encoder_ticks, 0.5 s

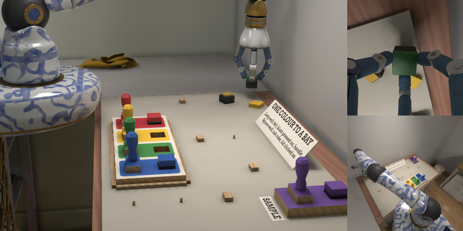R joints -28 70 -41 46 42 74 44, 677 156 84, -1 3 -100, 69 -72 -3, 31, tips 0 -26 146, 21 13 146, -17 9 144. Torso joints 530. Base. Camera 245 -1358 507, 12 94 -33, 99 -13 0
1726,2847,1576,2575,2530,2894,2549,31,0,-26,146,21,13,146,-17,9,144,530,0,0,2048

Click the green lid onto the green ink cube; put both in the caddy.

1726,2848,1576,2572,2530,2895,2550,16,0,-18,144,11,3,141,-11,6,142,530,-16,-2,2045
